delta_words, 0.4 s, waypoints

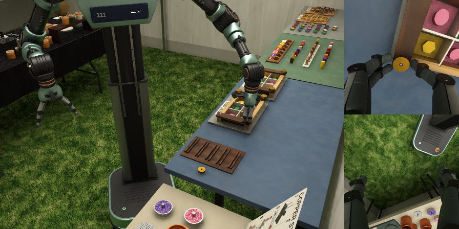R -499 689 1062, 0 100 0, 84 0 55, 126, tips 0 -75 146, 12 74 147, -12 74 147. L 321 808 1182, 0 100 0, 32 0 95, 32, tips 0 25 146, 12 -24 146, -12 -24 147. Base. Camera 881, -2 55 84, 100 4 0

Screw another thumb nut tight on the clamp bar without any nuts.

R away 1 tipaway 0i500500500m500500500 L right 0 ccw 53 close 1t500500500i500500501m500500500 B500500500
